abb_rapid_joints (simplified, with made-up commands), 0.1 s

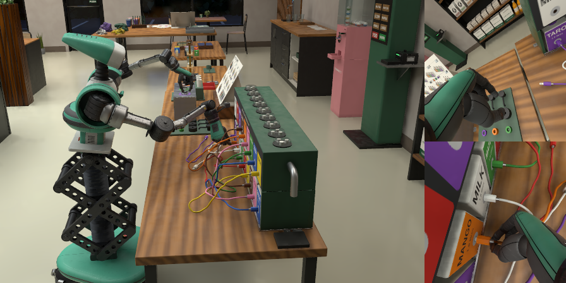R joints 71 1 -59 59 26 -94 163, 660 -5 60, 58 34 -74, -17 -84 -51, 0, tips 12 43 123, 16 55 126, 7 44 66, -10 41 58, -21 40 53. L joints 99 83 -69 123 73 -84 49, 469 328 266, 1 1 -100, -98 -18 -1, 13, tips 15 -27 124, 15 -67 126, 7 -44 74, -10 -40 66, -21 -39 59. Torso joints 226. Base. Camera 310 -2095 875, 12 93 -36, 99 -13 -2
T_ROB_R: MoveAbsJ [70.8,1.0,-58.8,59.1,25.6,-94.0,162.8], v10, fine, tool0;
T_ROB_R: g_MoveTo 0.0;
T_ROB_R: Set_thumb [12.2,42.9,122.6];
T_ROB_R: Set_index [16.0,55.3,126.1];
T_ROB_R: Set_middle [6.6,44.2,65.7];
T_ROB_R: Set_ring [-9.7,40.7,58.2];
T_ROB_R: Set_little [-21.1,39.9,52.8];
T_ROB_L: MoveAbsJ [99.0,83.0,-69.3,122.8,73.1,-83.7,48.9], v10, fine, tool0;
T_ROB_L: g_MoveTo 13.3;
T_ROB_L: Set_thumb [15.2,-26.8,124.3];
T_ROB_L: Set_index [15.1,-66.6,125.6];
T_ROB_L: Set_middle [6.7,-43.6,73.8];
T_ROB_L: Set_ring [-9.6,-40.5,65.8];
T_ROB_L: Set_little [-21.1,-38.7,59.4];
Set_torso [225.7];
Set_base [0.0,0.0,0.0];

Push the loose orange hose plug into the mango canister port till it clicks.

T_ROB_R: MoveAbsJ [72.6,-1.1,-58.4,53.3,25.1,-90.6,161.3], v300, fine, tool0;
T_ROB_R: Set_thumb [18.1,63.1,113.5];
T_ROB_R: Set_index [21.3,27.7,113.0];
T_ROB_R: Set_middle [6.6,44.7,64.0];
T_ROB_R: Set_ring [-9.7,41.6,56.4];
T_ROB_R: Set_little [-20.7,39.9,52.3];
T_ROB_L: g_MoveTo 13.1;
T_ROB_L: Set_thumb [15.2,-27.1,124.2];
T_ROB_L: Set_index [15.2,-66.8,124.9];
T_ROB_L: Set_middle [6.6,-43.7,74.0];
T_ROB_L: Set_ring [-9.7,-40.4,65.0];
T_ROB_L: Set_little [-20.9,-38.9,58.8];
Set_base [-0.1,0.0,0.0];
